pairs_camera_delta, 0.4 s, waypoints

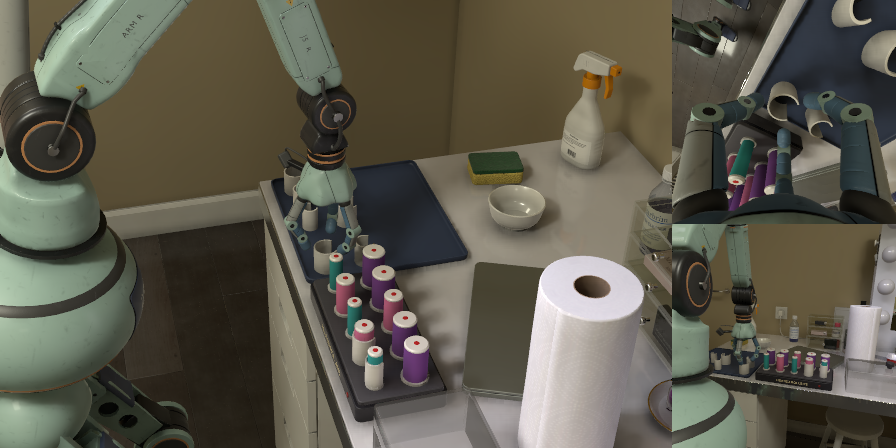R -15 23 1745, 0 81 58, 95 -18 26, 52, tips 0 -34 147, 29 17 147, -29 17 147. Base. Camera 1101, 0 -81 -58

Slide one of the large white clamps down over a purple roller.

position x=+1 y=+21 z=+16 rotation rx=+0.0 ry=+0.0 rz=-0.1 grip=-11 thumb thumb_x=+0 thumb_y=+7 thumb_z=+0 index index_x=-5 index_y=-3 index_z=+0 middle middle_x=+5 middle_y=-3 middle_z=+0 | base forward=+0 left=+0 turn_left=+0.0
